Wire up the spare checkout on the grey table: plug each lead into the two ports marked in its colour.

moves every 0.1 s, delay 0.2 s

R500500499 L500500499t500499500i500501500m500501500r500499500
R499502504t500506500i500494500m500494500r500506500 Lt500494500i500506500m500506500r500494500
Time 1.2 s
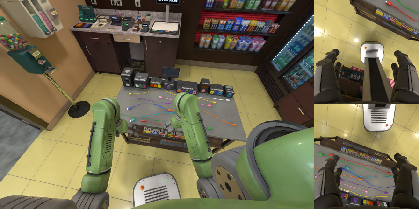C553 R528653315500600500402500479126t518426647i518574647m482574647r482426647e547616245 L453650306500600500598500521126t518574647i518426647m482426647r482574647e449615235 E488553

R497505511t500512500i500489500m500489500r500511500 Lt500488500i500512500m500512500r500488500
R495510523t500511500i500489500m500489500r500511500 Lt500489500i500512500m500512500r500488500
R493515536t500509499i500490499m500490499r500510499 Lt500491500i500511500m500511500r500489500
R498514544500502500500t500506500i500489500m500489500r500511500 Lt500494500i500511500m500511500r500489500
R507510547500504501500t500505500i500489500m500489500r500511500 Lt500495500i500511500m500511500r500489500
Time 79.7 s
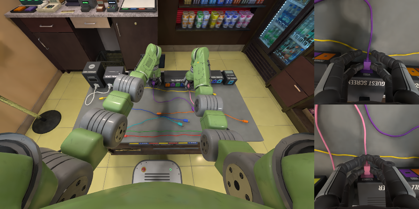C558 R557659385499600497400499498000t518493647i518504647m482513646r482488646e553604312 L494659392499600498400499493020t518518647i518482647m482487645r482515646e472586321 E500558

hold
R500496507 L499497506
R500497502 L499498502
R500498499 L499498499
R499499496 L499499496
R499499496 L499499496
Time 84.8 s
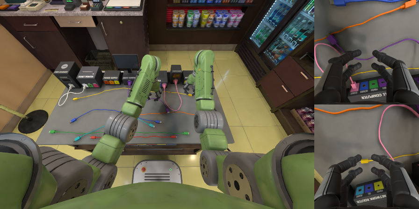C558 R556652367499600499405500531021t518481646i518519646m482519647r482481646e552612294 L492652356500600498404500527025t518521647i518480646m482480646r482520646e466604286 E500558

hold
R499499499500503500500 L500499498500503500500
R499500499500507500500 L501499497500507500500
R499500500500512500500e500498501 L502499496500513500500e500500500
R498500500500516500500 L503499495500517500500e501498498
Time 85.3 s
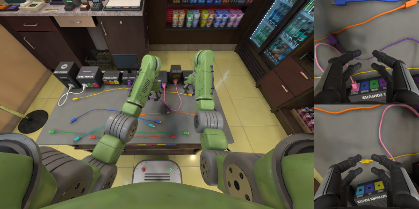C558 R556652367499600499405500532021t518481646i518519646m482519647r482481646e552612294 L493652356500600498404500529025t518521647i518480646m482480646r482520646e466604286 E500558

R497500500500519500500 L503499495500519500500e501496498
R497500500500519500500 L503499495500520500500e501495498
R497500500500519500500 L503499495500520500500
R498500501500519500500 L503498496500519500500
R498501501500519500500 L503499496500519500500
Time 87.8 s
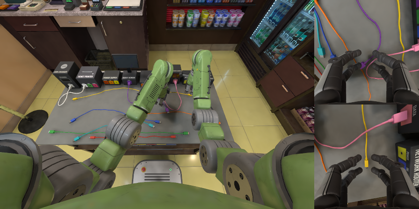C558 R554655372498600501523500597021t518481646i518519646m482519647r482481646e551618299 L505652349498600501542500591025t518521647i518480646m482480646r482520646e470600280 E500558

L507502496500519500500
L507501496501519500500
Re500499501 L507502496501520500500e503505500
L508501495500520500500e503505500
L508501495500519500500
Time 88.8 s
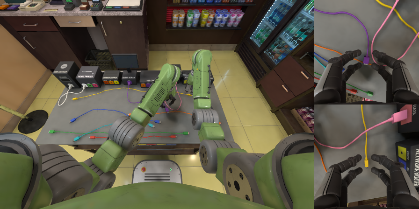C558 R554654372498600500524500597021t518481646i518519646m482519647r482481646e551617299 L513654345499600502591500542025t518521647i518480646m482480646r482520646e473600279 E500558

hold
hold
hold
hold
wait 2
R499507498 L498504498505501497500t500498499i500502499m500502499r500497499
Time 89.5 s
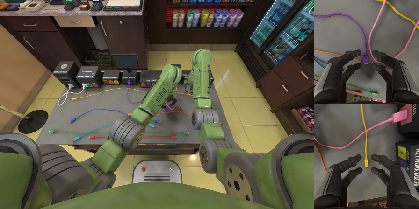C558 R554654372498600501524500597021t518481646i518519646m482519647r482481646e552617299 L515655345499600502594500533025t518521647i518480646m482480646r482520646e473600278 E500558

R498515498 L498509497510500494500t500493498i500509497m500509497r500491497
R498520498e499502495 L497516495512500494500t500498499i500503499m500503499r500497499e485531476
R498519498e499500494 L497517496511500495500t500494499i500509498m500509498r500491498
R498516498 L497516497506500497500t500503501i500496502m500496502r500504502
R499511499 L499511499i500495502m500495502r500505502
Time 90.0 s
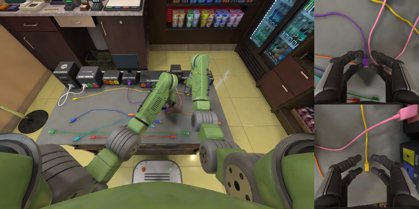C558 R554662372498600500524500597021t518481646i518519646m482519647r482481646e551620298 L514660344506599515594489532016t518517645i518485644m482485645r482515645e469608272 E500558

R500504501 L500505500
hold
hold
hold
R500500498500499498500t500504500i500496500m500496500r500504500 L498499499500500502500
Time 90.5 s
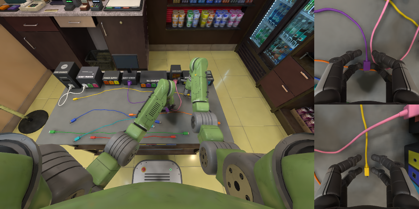C558 R554665372498600501524500597021t518481646i518519646m482518646r482481646e551621297 L514664344508598518594487532022t518519646i518481646m482481646r482519647e467613269 E500558

R499499498499499497500 L497500499499500504500
R499499499499500497500t500504500i500496500m500495500r500504500 L497502499497500508500
Rt500504500i500496500m500496500r500504500 L498504498496500510500
Rt500504500i500496500m500496500r500504500 L500502499498500507500
Rt500504500i500496500m500495500r500504500 L500501499499500503500
Rt500504500i500496500m500501500r500499500 L499501498m500498501
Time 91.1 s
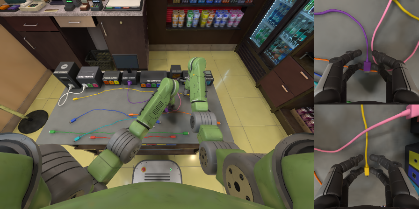C558 R554665372501600500524500597012t518486646i518514646m482514646r482485646e550620297 L513665344498599515595497532023t518519646i518481646m482482646r482520647e470610271 E500558

Rt500504501i500496501m500501500r500499500
Rt500504500i500496500
Rt500505500i500495500 Lm500498501
Rt500506500i500494500 L499501499
hold
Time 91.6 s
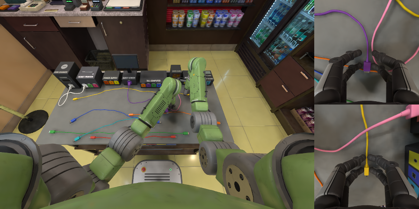C558 R554665372501600500523500597001t518492647i518509647m482513647r482485647e550620297 L513665344496599514595500533023t518519646i518481646m482481646r482519646e471610272 E500558

Rt500503499i500495499
R500501499500500500500t500515492i500480489m500481492r500519492 Lm500497501
Rt500526484i500464477m500466481r500534481
Rt500534476i500455464m500457469r500543470
R499500498
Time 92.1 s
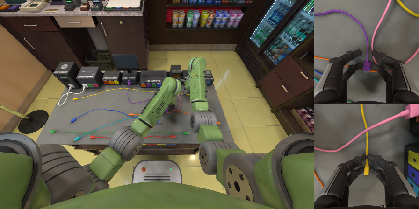C558 R554665373501600500523500597000t518494648i518508648m482512646r482487646e550620298 L513665344496599514595500533023t518519646i518481646m482481646r482519646e471610272 E500558

Rt500531478i500458466m500458470r500541471
hold
Rt500530479 Lm500497501r500500501
L499501499498500499500t500497501i500503501m500502501r500497501
L498502500492500497500t500496500i500504500m500504500r500495500
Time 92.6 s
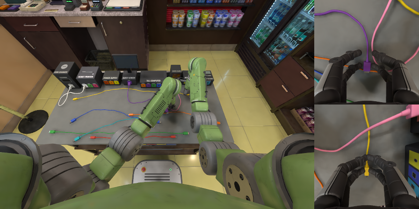C558 R554665372501600500523500597000t518497646i518506647m482511646r482489646e550621297 L513665344496599514595500533023t518519646i518481646m482481646r482519646e471609272 E500558

L498502501487500496500t500496500i500505500m500505500r500494500
L498502501490500496500t500495500i500506500m500506500r500494500
L499500500495500498500t500495500i500505500m500501500r500499500
L499500499t500495500i500505500r500500499
Lt500495500i500506500
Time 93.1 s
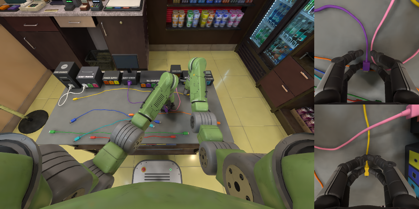C558 R553665372501600500524500597000t518497646i518506647m482510646r482489646e550621297 L513665344500600501595500533013t518515646i518485647m482483647r482516647e472607278 E500558

Lt500495500i500506500
Lt500495500i500506500
Lt500494500i500506500
Lt500499499i500507499
Lt500495498i500507497m500506498r500495499
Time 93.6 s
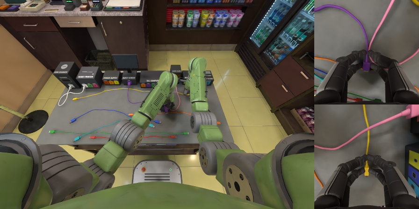C558 R553665372501600500523500597000t518497646i518506647m482510646r482489646e550621297 L513665344500600500595500532000t518509647i518493647m482483647r482517647e472607278 E500558

Lt500482491i500524486m500524489r500477490
Lt500471483i500537473m500538477r500462478
Lt500467478i500543464m500544470r500456470
Lm500543471r500457471
Li500542465
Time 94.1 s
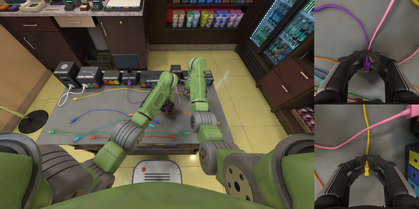C558 R554665372501600500523500597000t518497646i518506647m482510646r482489646e550621297 L513665344500600500595500532000t518508647i518495647m482486646r482515646e472607278 E500558

Li500540467
hold
Lt500493494i500517489
Lt500512500i500492499
hold
Li500490501
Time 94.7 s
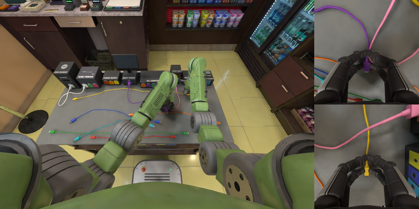C558 R554665372501600500523500597000t518497646i518506647m482510646r482489646e550621297 L513665344500600500595500533000t518507646i518497646m482487646r482515646e472607278 E500558

Li500488502
hold
hold
hold
hold
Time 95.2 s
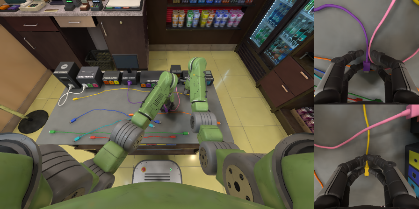C558 R554665372501600500523500597000t518497646i518506647m482510646r482489646e550621297 L513665344500600499595500533018t518518646i518484646m482487646r482515646e472607278 E500558

hold
R499497499500499500500 L499496499500499500500
R499494499500498500500 L498492500500497500500
R499491500500496500500 L495487503500492500500
R499489500500494500500 L492484504500487500500
R499488500500492500500 L490485505500484500500
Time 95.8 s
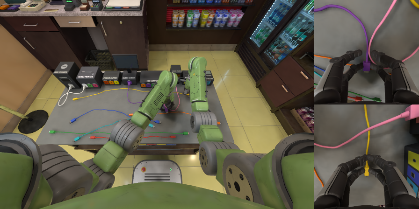C558 R553664372501600500522500598000t518497646i518506647m482510646r482489646e550620297 L512663344500600499593500535020t518518646i518482646m482487646r482515646e472606278 E500558

R498489499500490500500 L489488506500482500500
R498490500500488500500 L489491506500481500500
R498491500500487500500 L489493506500481500500
R499492500501486500500 L489494506500481500500
R499493500500486500500 L489495506500481500500
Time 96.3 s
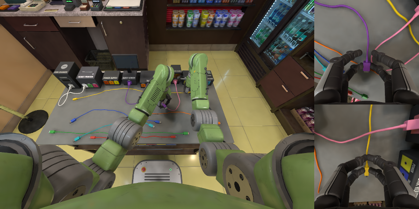C558 R553659372501600500504500600000t518497646i518506647m482510646r482489646e550617298 L507657347501600499578500562020t518518646i518482646m482487646r482515646e471604280 E500558

R499494500500486500500 L489496506500481500500
R498494500500487500500 L490497505500481500500
R498496500500487500500 L490498505500481500500
R499496500500486500500 L490498505500481500500
R499496500500486500500 L490498505500481500500
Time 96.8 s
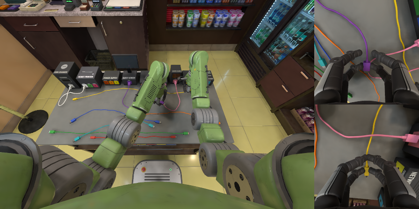C558 R552656373501600500480500598000t518497646i518506647m482510646r482489646e550615298 L502655351501600499552500585020t518518646i518482646m482487646r482515646e469605282 E500558

R500497499500487499500 L491498505500481500500
R500497500500487499500 L491499505500481500500
R499497500500486500500 L491499505500481500500
R499498500500486500500 L491499505500481500500
R500499500500487500500 L491499505500481500500
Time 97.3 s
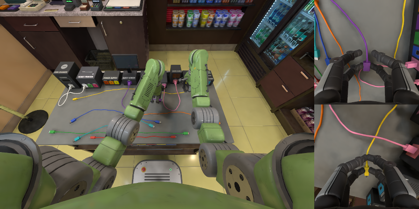C558 R552655374501600500456500590000t518497646i518506647m482510646r482489646e550613299 L498655354502600499520500598020t518518646i518482646m482487646r482515646e467606284 E500558

R500499500501487500500 L491499504500481501500
R500498500501486500500 L492499505501481500500
R500499500500486500500 L493499504501481500500e498500505
R500499500500487500500 L492499504500481500500e498499506
R500499500500487500500 L492499505500481500500e498500507
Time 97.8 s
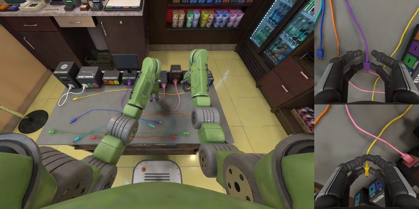C558 R552655374501600501435500576000t518497646i518506647m482510646r482489646e550612299 L493655357501600500486500599020t518518646i518482646m482487646r482515646e466608286 E500558

R500500500500486500500 L493501505500481500500e498503507
R500499501500486500500 L493499505500482500500e499502507
R500499501500486500500 L493499505500481500500e498501507
R500499501500487500500 L493499505500481500500e498500506
R500499501500487500500 L493499505500481500500
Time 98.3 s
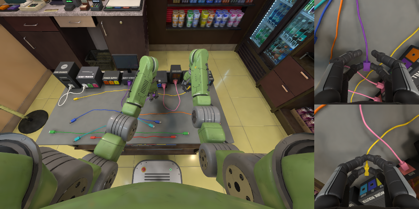C558 R553655375501600501419500558000t518497646i518506647m482510646r482489646e550611299 L490655360501600500453500588020t518518646i518482646m482487646r482515646e465608288 E500558

R501500501500487500500 L493499505500481500500
R501499501500486500500 L494500506501481500500
R500500501500486500500 L494500506501481500500
R500500502501486500500 L494499506500481500500
R501500503501486500500 L494499506500481500500
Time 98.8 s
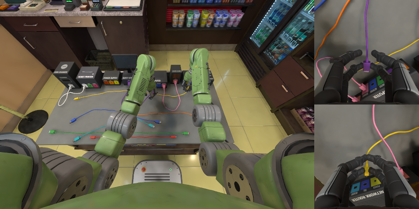C558 R553655376500600501407500537000t518497646i518506647m482510646r482489646e550610300 L487655364501600501426500567020t518518646i518482646m482487646r482515646e464609290 E500558

R501501503500487500500 L495500506500481500500
R501503504500487500500 L495501506500481500500
R501504505500487500500 L495500507500481500500
R501503506501489500500 L495501507500481500500
R500503505500492500500 L496502508501481500500
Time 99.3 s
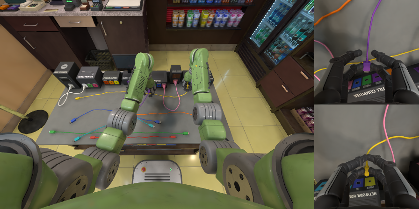C558 R554657378500600501401500513000t518497646i518506647m482510646r482489646e551608301 L484655367501600501407500538020t518518646i518482646m482487646r482515646e464610294 E500558

R500503504500494500500 L498505509501482500500
R500502502500496499500 L500506509500483500500
R500501501501497499500 L501505507500487500500
L500503504500491500500
R500499499 L500501502501495500500
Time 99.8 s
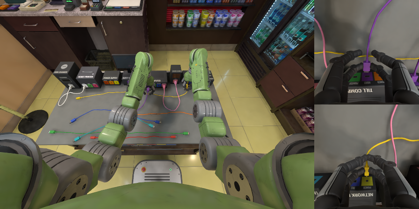C558 R554658381500600501400500501000t518497646i518506647m482510646r482489646e551607304 L483658372500600501400500506020t518518646i518482646m482487646r482515646e464610298 E500558

R500499499
L500500499
L500500499500500499500
hold
hold
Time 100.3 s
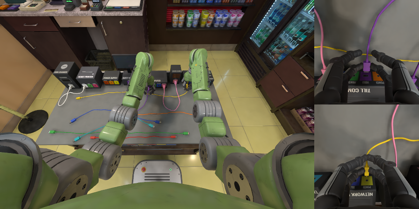C558 R554659381500600501400500500000t518497646i518506647m482510646r482489646e551607304 L483659373500600501400500500020t518518646i518482646m482487646r482515646e464611299 E500558

hold
R500499501499498500500 L500499502498498501500
R501499504498496500500 L501498505496497501500
R501499506498496500500 L502498506496497501500
R500499506 L501499506498498500500
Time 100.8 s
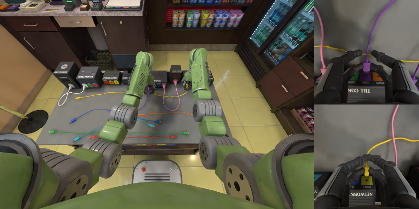C558 R554658382500600501400500498000t518497646i518506647m482510646r482489646e551607305 L484659375500600499400500498020t518518646i518482646m482487646r482515646e465610300 E500558

R499499505499499500500 L500499505
R499498504 L499498503
R500498503 L499498503500500500500
R500499503501500500500 L500499503
R500498504 L500499504
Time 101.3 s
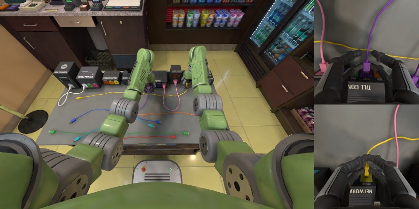C558 R554659385500600498400500495000t518497646i518506647m482510646r482489646e551603309 L484658377500600496400500496020t518518646i518482646m482487646r482515646e466606305 E500558

R500498505 L500499504
R500498506 L499499505
R500498507 L499498506
R500498507 L499498507
R499498506 L499498507
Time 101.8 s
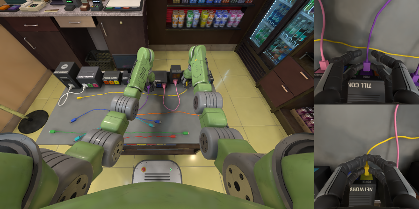C558 R554658388500600499400500495000t518497646i518506647m482511646r482489646e551601312 L484658380500600496400500496020t518518646i518482646m482487646r482515646e466604308 E500558

R499498507 L499497507
R499497509 L499497508
R500497510 L499497510
R500496511 L499496511
R500496511 L499496511
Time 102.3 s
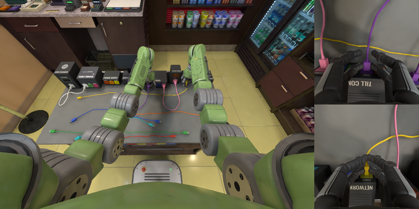C558 R554658390500600498400500495000t518497646i518506647m482510646r482489646e551599315 L484658382500600495400499496020t518518646i518482646m482487646r482515646e466602311 E500558

hold
hold
hold
R499497505 L499498501
R499498502 L499499496
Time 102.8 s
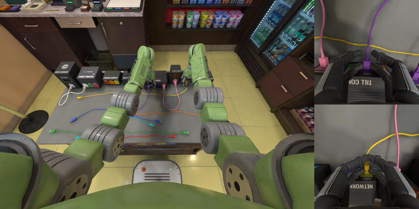C558 R554658391500600497400500495000t519497646i518506647m482510646r482489646e551598316 L484658383500600495400499496020t518518646i518482646m482487646r482515646e466601313 E500558

R499498498 L499499496
R500498496
R499499496
hold
hold
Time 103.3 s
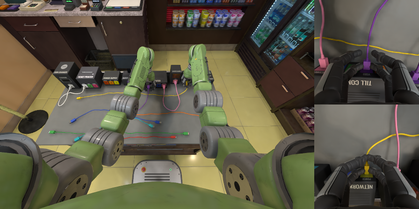C558 R554658388500600498400500495000t518497646i518506647m482510646r482489646e551600311 L484658380500600496400500496020t518518646i518482646m482487646r482515646e466604308 E500558

R499498500i500458467m500459471r500540472 L499499500m500534480r500466480
R499498501t500520487i500468478m500468481r500531481 L499499502m500513495r500487495
R499498501t500501496i500492493m500490494r500511494 L499498501m500500501r500500501
R499498500t500486500i500510499m500506500r500495500 L499498500t500502500i500498500m500499500r500501500
R499497499t500486501i500514501m500509501r500493501 L499498498t500503500i500497500m500499499r500501499
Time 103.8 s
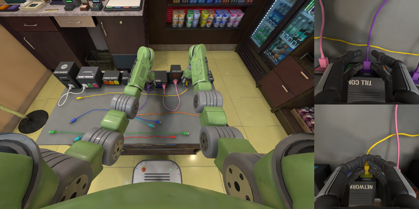C558 R554658388500600499400500495000t518496646i518506647m482511646r482489646e551601312 L484658381500600496400499496020t518518646i518482646m482486646r482516647e466603308 E500558

R500496497i500516502m500509501r500493501 L499497497m500499499r500501499
R500494495i500508501m500505501 L499493495t500501500i500499500
R500491492i500502500m500501500r500498500 L498489493500499500500t500499500
R500487486i500499500 L490487489500496500500t500499500
R499485477r500501500 L480486487499491500500m500497500r500502500
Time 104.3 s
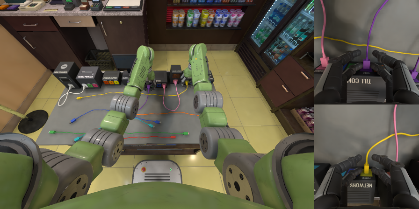C558 R554656387500600499400500495022t518482647i518520647m482519647r482481647e551601311 L484656380500600496400499496026t518521646i518479647m482483646r482518646e466603307 E500558

R499488467i500499500 L469489489499486500500t500501500m500496500
R499494461499500500500 L461492492499483500500r500502500
R500499465 L457496493498481500500
R500501475 L456497494498481499500r500501500
R500502487 L456498495499481499500
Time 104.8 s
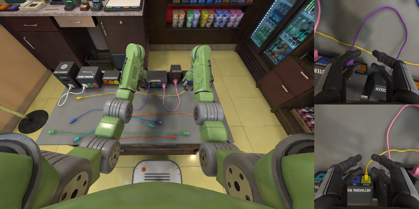C558 R554651374500600499400500495021t518482647i518519647m482519647r482481647e551606300 L470651375501600495403500474026t518521646i518479647m482480646r482520646e460605304 E500558

Re500494500 L456497495499481500500
L456498494498480500500
Re500499502 L457497494499480500500e479496499
L457498494499481500500e479496500
L456499494499481499500
